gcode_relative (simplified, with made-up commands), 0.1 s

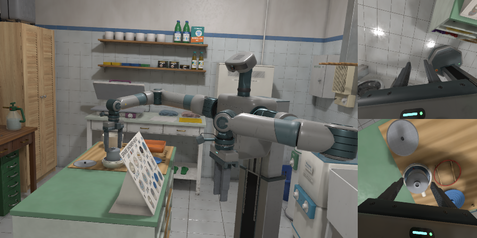R 564 -532 119, 0 0 -100, -87 -49 0, 94. L 437 393 200, 0 0 -100, -17 -99 0, 44. Base. Camera 1033 1199 640, -45 -87 -18, -89 45 5

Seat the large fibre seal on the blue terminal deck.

T1 G91 G1 X-8.9 Y-8.5 Z9.4 A0.0 B-0.1 C-4.5 S90.0
